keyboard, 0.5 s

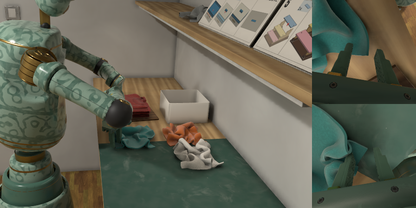R -136 666 1308, 4 100 6, -54 7 -84, 33. L -161 656 1491, 0 100 0, -81 0 59, 39. Base. Camera 693, 2 35 94, 100 -5 0

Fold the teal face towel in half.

R> f4 L> f5 s1 e1 x13
